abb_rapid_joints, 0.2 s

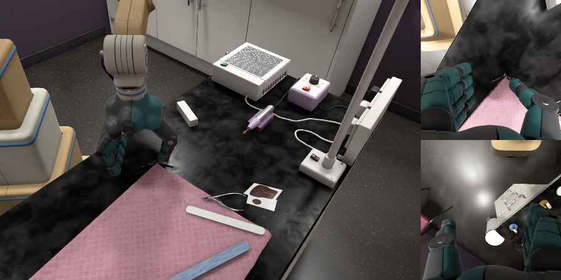R joints 51 13 53 15 -102 -83, 661 -241 967, 0 0 -100, 0 100 0, 156, tips 0 -96 181, 43 93 184, 14 93 184, -14 93 184, -43 93 184. L joints -9 37 99 -144 88 87, 330 463 800, 1 1 -100, 9 100 1, 84, tips 0 56 180, 43 -53 184, 14 -53 184, -14 -53 184, -43 -53 184. Torso joints 642. Camera 896 525 1389, -71 13 -69, 13 99 6
T_ROB_R: MoveAbsJ [51.3,12.8,52.6,14.7,-102.2,-83.4], vmax, fine, tool0;
T_ROB_R: g_MoveTo 156.4;
T_ROB_R: Set_thumb [0.0,-95.8,180.6];
T_ROB_R: Set_index [42.7,92.8,183.7];
T_ROB_R: Set_middle [14.2,92.8,183.7];
T_ROB_R: Set_ring [-14.2,92.8,183.7];
T_ROB_R: Set_little [-42.7,92.8,183.7];
T_ROB_L: MoveAbsJ [-8.8,37.0,98.7,-144.1,87.8,87.3], vmax, fine, tool0;
T_ROB_L: g_MoveTo 83.7;
T_ROB_L: Set_thumb [0.0,56.2,180.3];
T_ROB_L: Set_index [42.7,-53.3,183.5];
T_ROB_L: Set_middle [14.2,-53.3,183.5];
T_ROB_L: Set_ring [-14.2,-53.3,183.5];
T_ROB_L: Set_little [-42.7,-53.3,183.5];
Set_torso [642.1];

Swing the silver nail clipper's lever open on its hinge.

T_ROB_R: MoveAbsJ [51.2,12.8,52.6,14.7,-102.2,-83.4], vmax, fine, tool0;
T_ROB_L: MoveAbsJ [-9.7,40.5,97.1,-140.5,85.4,85.4], vmax, fine, tool0;
T_ROB_L: g_MoveTo 84.6;
T_ROB_L: Set_thumb [0.0,56.8,180.3];
T_ROB_L: Set_index [42.7,-53.7,183.5];
T_ROB_L: Set_middle [14.2,-53.7,183.5];
T_ROB_L: Set_ring [-14.2,-53.7,183.5];
T_ROB_L: Set_little [-42.7,-53.7,183.5];
